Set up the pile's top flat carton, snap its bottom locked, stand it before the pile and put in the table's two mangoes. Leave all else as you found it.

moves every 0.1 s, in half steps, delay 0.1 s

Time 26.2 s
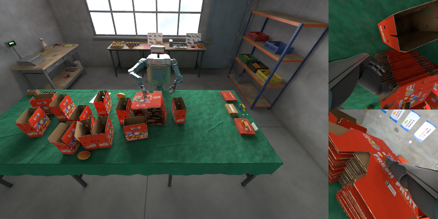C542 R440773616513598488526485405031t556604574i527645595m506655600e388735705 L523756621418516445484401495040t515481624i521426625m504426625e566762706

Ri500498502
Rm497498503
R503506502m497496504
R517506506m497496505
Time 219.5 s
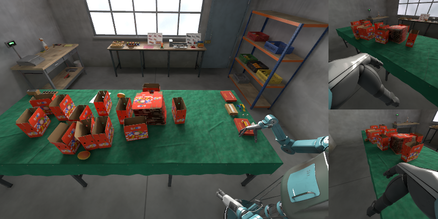C542 R673730414474579444423518562096t515488623i521604625m504606625e755734396 L596730310540578548586486450096t515512623i521394624m504394625e634681209

B558542481
B559543480
B559543480
B559543480
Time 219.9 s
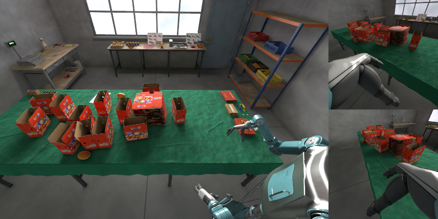C542 R647730416470579446427518566096t515488623i521604625m504606625e728734394 L565730318543578545583486445096t515512623i521394624m504394625e596681214

B559543480
B559543480
B559543481
B558542481
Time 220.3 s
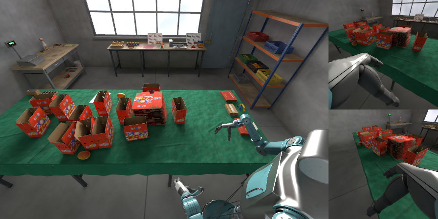C542 R622730420467579448432518571096t515488623i521604625m504606625e701734393 L533730327546578542579486440096t515512623i521394624m504394625e558681222

B557541481
B555540481
B554539482
B552538482
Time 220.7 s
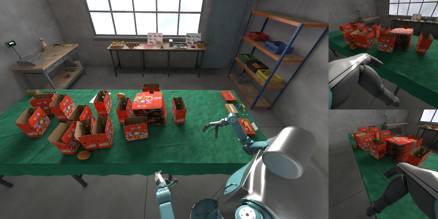C542 R597730426464579450436518575096t515488623i521604625m504606625e675734394 L504730338548578540575486436096t515512623i521394624m504394625e522681232

B550537483
B548535484
B546534485
B543532485
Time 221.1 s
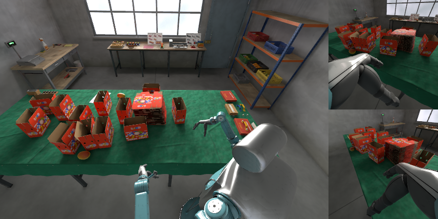C542 R576730431461579452440518578096t515488623i521604625m504606625e652734396 L478730348550578537572486432096t515512623i521394624m504394625e491681242

B541530486
B538528487
B535526488
B532523489
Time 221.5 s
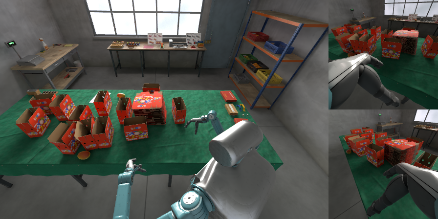C542 R560730437459579453443518580096t515488623i521604625m504606625e633734398 L458730358552578535569486429096t515512623i521394624m504394625e465681251

B529521491
B525519492
B521516493
B518514494
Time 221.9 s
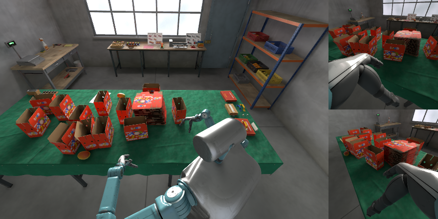C542 R548730441458579455445518582096t515488623i521604625m504606625e620734400 L444730365553578533567486427096t515512623i521394624m504394625e448681259

B515511495
B511508496
B507505497
B504503499
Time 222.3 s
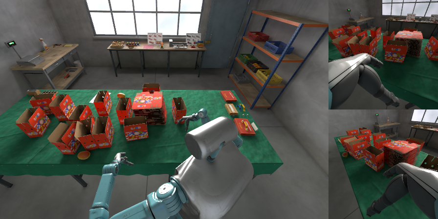C542 R543730443458579455447518583096t515488623i521604625m504606625e613734402 L438730369553578533566486426096t515512623i521394624m504394625e438681263

B502502499
B501504498
B503508496
B505513495
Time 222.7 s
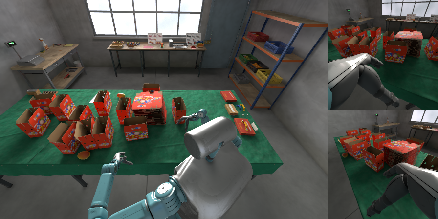C542 R542730443457579455447518583096t515488623i521604625m504606625e611734401 L437730370553578532565486426096t515512623i521394624m504394625e436681264

B507518493
B509522491
B510526489
B512530487
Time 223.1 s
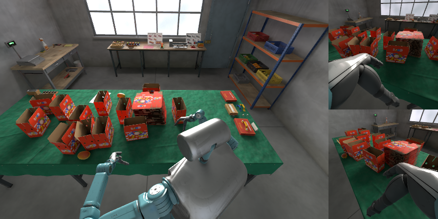C542 R536730441456579456449518584096t515488623i521604625m504606625e605734398 L429730370554578531564486424096t515512623i521394624m504394625e427681264

B513533486
B515537484
B516541483
B517544481
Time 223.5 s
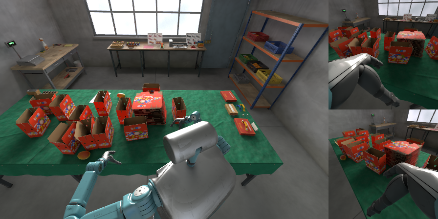C542 R526730438454579459453518586096t515488623i521604625m504606625e593734392 L415730372555578529560486421096t515512623i521394624m504394625e410681266

B519547480
B520550479
B521553478
B523555476
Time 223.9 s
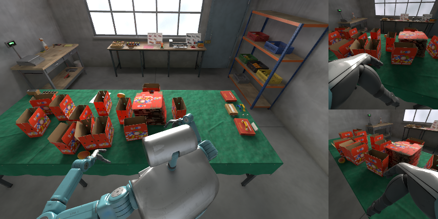C542 R510730433452579462459518589096t515488623i521604625m504606625e576734384 L396730375557578525555486418096t515512623i521394624m504394625e385681269

B524557475
B524560475
B525562474
R498500499 B526563473
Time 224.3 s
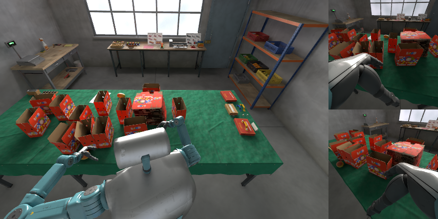C542 R492730430449579465466518592096t515488623i521604625m504606625e554734375 L373730380559578521548486414096t515512623i521394624m504394625e354681276

B527565472
B527566472
B527567471
B528567471
